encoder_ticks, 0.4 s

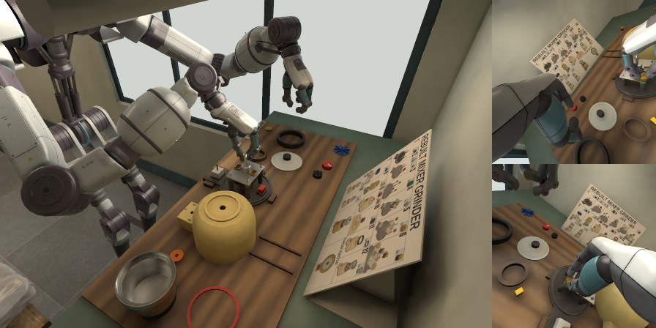R joints 65 17 -58 110 19 -98 58, 665 86 127, 1 0 -100, 100 7 1, 5, tips 21 46 153, 33 70 155, 9 71 154. L joints 53 39 -15 102 54 -87 -5, 740 304 195, -1 0 -100, -87 50 1, 13, tips 24 -35 133, 26 -82 136, 9 -55 92. Torso joints 518. Base. Camera 1026 -507 629, -40 67 -62, 86 50 -2
2789,2244,1387,3298,2266,932,2710,5,21,46,153,33,70,155,9,71,154,2654,2489,1877,3211,2666,1054,1988,13,24,-35,133,26,-82,136,9,-55,92,518,0,0,2048

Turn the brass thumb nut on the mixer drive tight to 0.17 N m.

2791,2242,1388,3297,2268,926,2711,5,21,45,153,33,71,155,10,72,156,2655,2489,1877,3211,2666,1053,1988,14,24,-34,133,26,-83,135,9,-55,93,517,0,0,2048
